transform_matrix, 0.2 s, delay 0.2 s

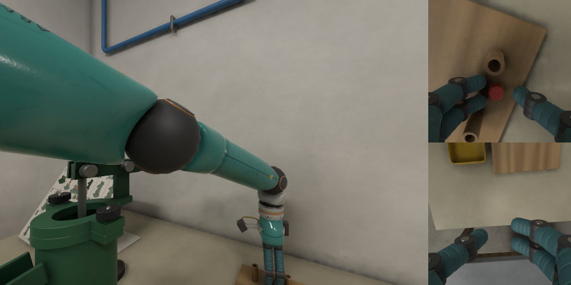R 402 -233 359, 0 2 -100, 100 -2 0, 24, tips 0 -21 146, 12 20 147, -12 20 147. L 599 74 27, -1 1 -100, 96 28 -1, 28, tips 0 23 146, 12 -22 147, -12 -22 146. Base. Head 25 0. Camera 189 38 356, 91 42 0, 42 -91 0
right matrix: 0.021 1.000 0.002 0.402 1.000 -0.021 0.016 -0.233 0.016 0.002 -1.000 0.359; gripper: 0.024; thumb: 0.000 -0.021 0.146; index: 0.012 0.020 0.147; middle: -0.012 0.020 0.147
left matrix: -0.278 0.961 -0.009 0.599 0.961 0.278 0.010 0.074 0.012 -0.005 -1.000 0.027; gripper: 0.028; thumb: 0.000 0.023 0.146; index: 0.012 -0.022 0.147; middle: -0.012 -0.022 0.146
base: 0.000 0.000 0.000
head: 0.435 -0.001

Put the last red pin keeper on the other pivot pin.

right matrix: 0.021 1.000 0.002 0.402 1.000 -0.021 0.016 -0.233 0.016 0.001 -1.000 0.359; thumb: 0.000 -0.021 0.145; index: 0.012 0.021 0.147
left matrix: -0.277 0.961 -0.011 0.599 0.961 0.277 0.010 0.074 0.012 -0.007 -1.000 0.026; gripper: 0.011; thumb: 0.000 0.014 0.146; index: 0.012 -0.013 0.147; middle: -0.012 -0.014 0.147
head: 0.434 0.001
